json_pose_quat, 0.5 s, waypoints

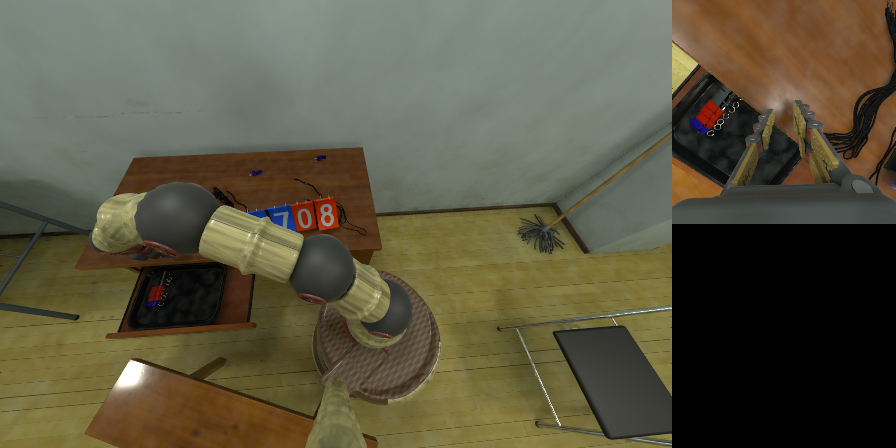R 673 410 159, 31 -10 -95, 14 -98 15, 31. Base. Camera 30 155 937, 39 -32 -86, -63 -78 1
{"arm": {"position": [0.673, 0.410, 0.159], "rotation": [0.061, 0.983, 0.081, 0.152], "gripper": 0.031}, "base": [0.000, 0.000, 0.000]}

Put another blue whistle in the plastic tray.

{"arm": {"position": [0.733, 0.271, 0.166], "rotation": [0.016, 0.977, -0.183, 0.110]}}
